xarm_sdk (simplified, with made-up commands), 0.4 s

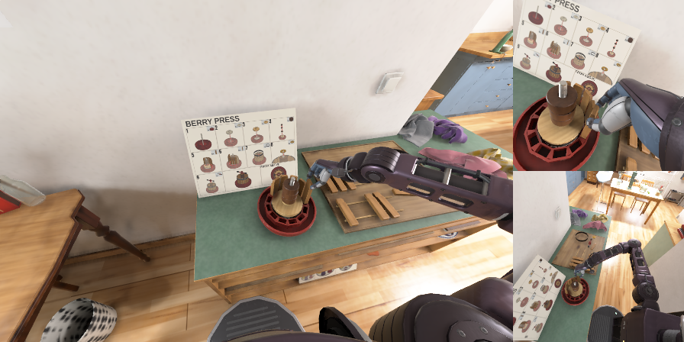R 429 -250 959, 0 38 -92, 100 -1 0, 10, tips 14 23 104, 13 54 105, 6 37 53, -8 36 47, -18 35 43. Base. Camera 128 -18 1380, 67 -13 -73, -19 -98 0
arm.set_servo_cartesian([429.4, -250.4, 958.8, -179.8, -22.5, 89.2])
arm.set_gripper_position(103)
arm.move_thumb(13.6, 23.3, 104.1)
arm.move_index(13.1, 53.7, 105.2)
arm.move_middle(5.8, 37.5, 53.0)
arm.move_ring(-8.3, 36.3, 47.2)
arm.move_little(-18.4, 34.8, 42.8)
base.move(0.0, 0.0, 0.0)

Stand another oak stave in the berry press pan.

arm.set_servo_cartesian([431.2, -252.6, 955.7, -179.7, -22.5, 89.1])
arm.set_gripper_position(0)
arm.move_thumb(13.8, 34.4, 101.0)
arm.move_index(15.0, 42.6, 102.1)
arm.move_middle(5.8, 37.5, 52.9)
arm.move_ring(-8.4, 35.6, 47.8)
arm.move_little(-18.1, 34.8, 42.7)
base.move(0.0, 0.2, 0.0)
